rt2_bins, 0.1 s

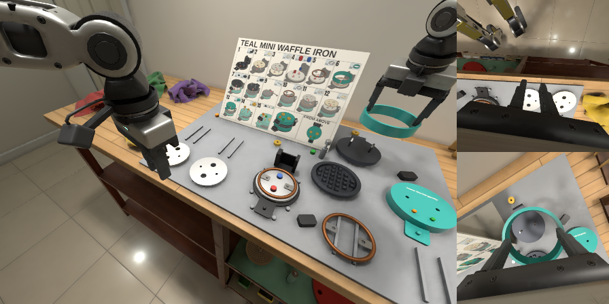R 541 -412 173, 15 -15 -98, -71 -70 0, 91. L 359 140 151, 0 0 -100, 64 77 0, 26. Base. Head 1 42. Camera 124 2 407, 74 1 -67, 2 -100 0

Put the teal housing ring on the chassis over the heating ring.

0 128 128 128 128 128 128 35 128 128 128 128 128 128 195 128 128 127 128 128
